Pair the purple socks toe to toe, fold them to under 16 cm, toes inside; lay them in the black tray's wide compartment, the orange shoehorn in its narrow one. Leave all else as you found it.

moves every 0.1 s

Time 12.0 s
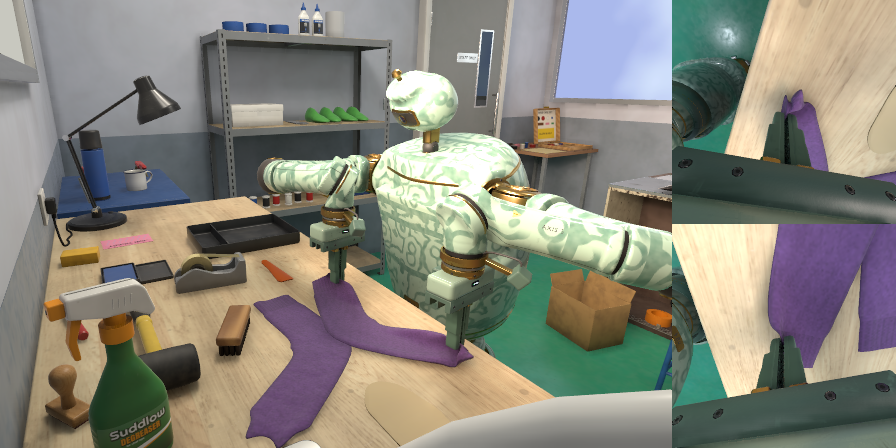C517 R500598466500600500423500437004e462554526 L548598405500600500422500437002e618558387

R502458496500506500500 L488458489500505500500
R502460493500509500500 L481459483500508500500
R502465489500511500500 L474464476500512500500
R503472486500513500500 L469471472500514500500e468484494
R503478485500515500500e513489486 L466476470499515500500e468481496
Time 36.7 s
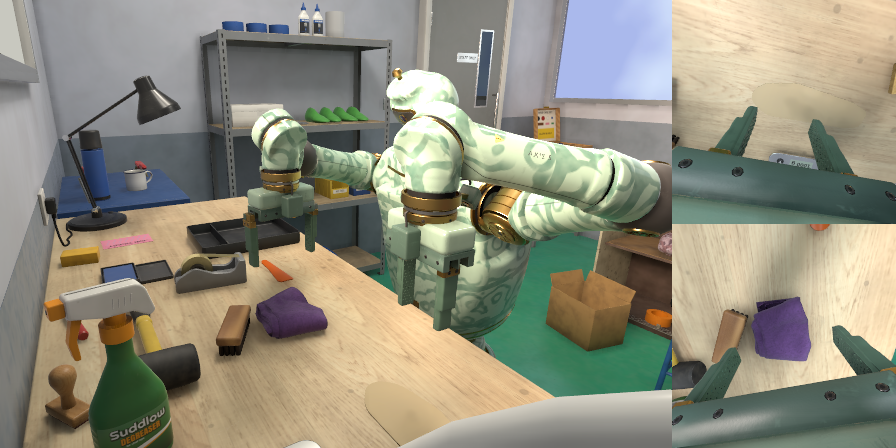C517 R475577440500600501580499560110e478541510 L529571378500600500548500412062e599534387

R505500488499515500500
R503500490499512501500
R502500494500507500500
R501499499500502500500
hold
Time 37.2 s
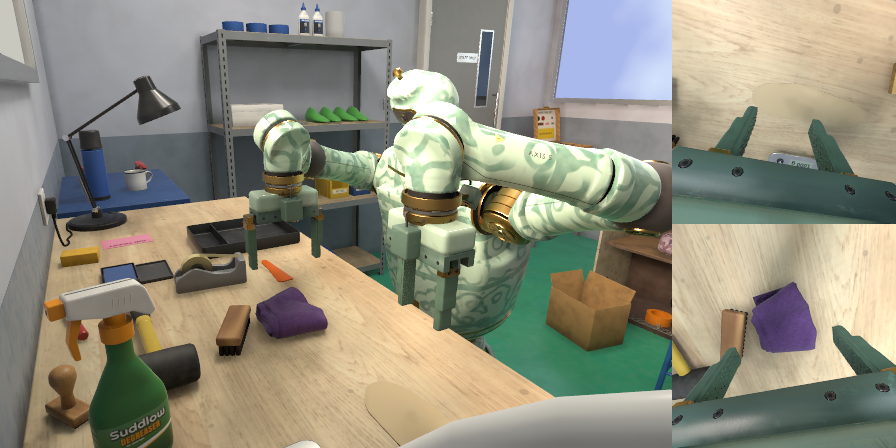C517 R476577436500600500588500548110e483541505 L529571378500600500548500412062e599534387

hold
R502511497
R503523494
R504531492
R503534492e500518496
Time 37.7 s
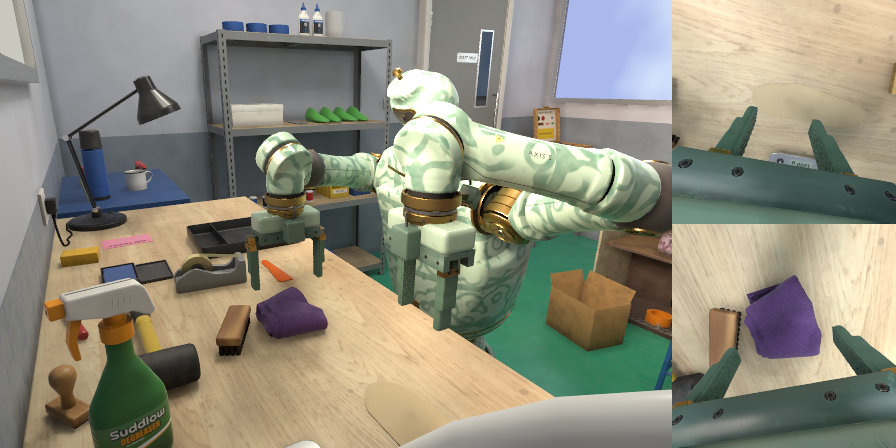C517 R477588434500600501588500548110e483546504 L529571378500600500548500412062e599534387

R503534494
R503532496
R502529497
R501524499499500500500
R500518500
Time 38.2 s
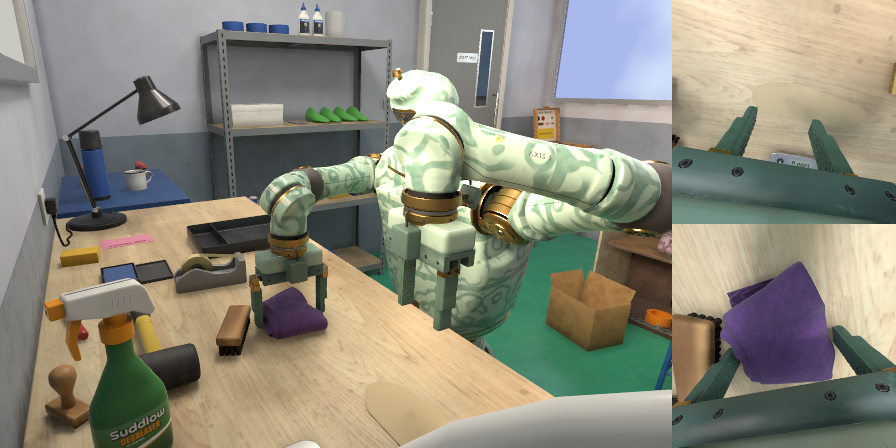C517 R478604432500600500588500548110e482556503 L529571378500600500548500412062e599534387

R500513501
R500507501
hold
hold
hold
hold
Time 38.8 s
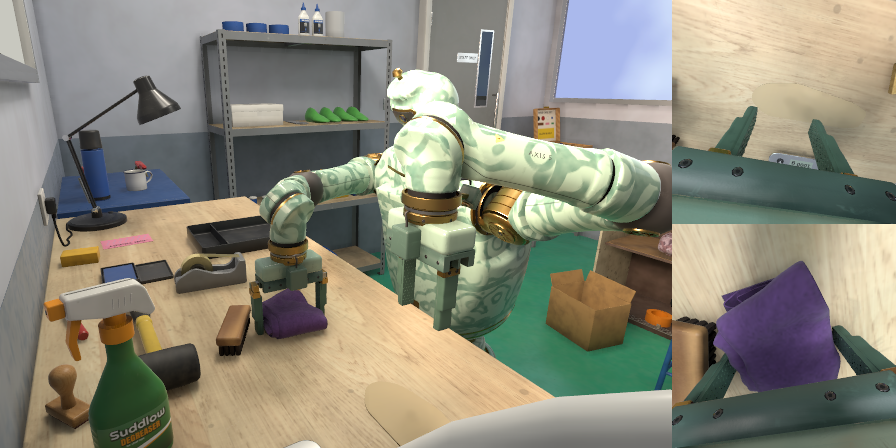C517 R478606432501600500588499548109e481558503 L529571378500600500548500412062e599534387

R500501500
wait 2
R500501500500500501460
R500501500500500501460
R500501500499500501460
R499501500499500500490
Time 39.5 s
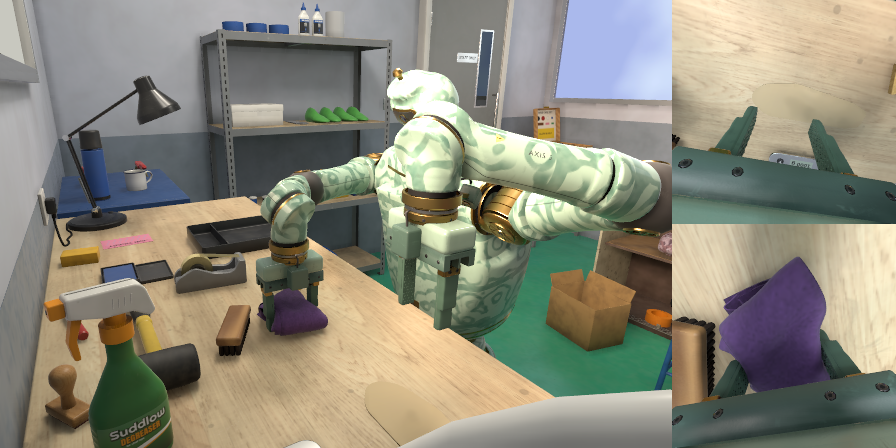C517 R478606432500600500588500548071e481558503 L529571378500600500548500412062e599534387

R499501500500500500490
R499501500500500501490
R499501500500500501490
R499501500500500501490
R499501500499500501490
